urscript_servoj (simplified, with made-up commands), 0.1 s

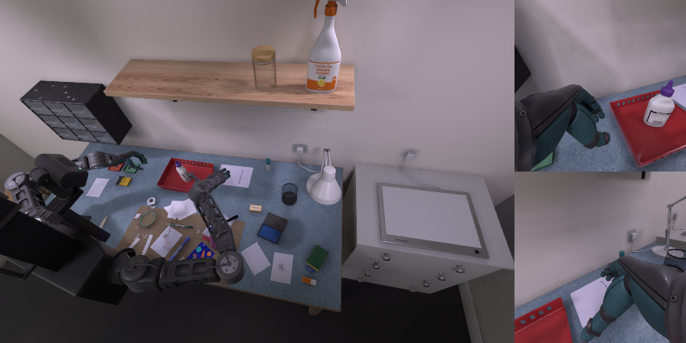R joints 77 70 -78 124 41 -62 116, 581 -245 147, 41 48 -77, 78 -63 3, 96, tips 15 -12 123, 22 106 124, 4 106 125, -13 107 122. L joints 89 71 -87 126 63 -53 82, 522 184 145, 9 -48 -88, -99 -14 -3, 29, tips 15 -25 125, 21 -69 125, 4 -69 125, -12 -69 122. Torso joints 251. Base. Camera 32 -795 1181, 51 28 -82, 36 -93 -10
right: servoj([1.3521, 1.2295, -1.3600, 2.1620, 0.7181, -1.0908, 2.0200])
right: rq_move(0)
right: set_thumb([0.015, -0.012, 0.123])
right: set_index([0.022, 0.106, 0.124])
right: set_middle([0.004, 0.106, 0.125])
right: set_ring([-0.013, 0.107, 0.122])
left: servoj([1.5571, 1.2427, -1.5206, 2.2061, 1.0952, -0.9262, 1.4300])
left: rq_move(179)
left: set_thumb([0.015, -0.025, 0.125])
left: set_index([0.021, -0.069, 0.125])
left: set_middle([0.004, -0.069, 0.125])
left: set_ring([-0.012, -0.069, 0.122])
set_torso([0.251])
set_base([0.000, 0.000, 0.0000])

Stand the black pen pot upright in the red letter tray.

right: servoj([1.3766, 1.2903, -1.3312, 2.0319, 0.8924, -1.0213, 1.7527])
right: set_index([0.022, 0.106, 0.125])
right: set_ring([-0.012, 0.106, 0.122])
left: servoj([1.5575, 1.2422, -1.5206, 2.2051, 1.0964, -0.9272, 1.4289])
set_base([0.000, 0.000, 0.0001])
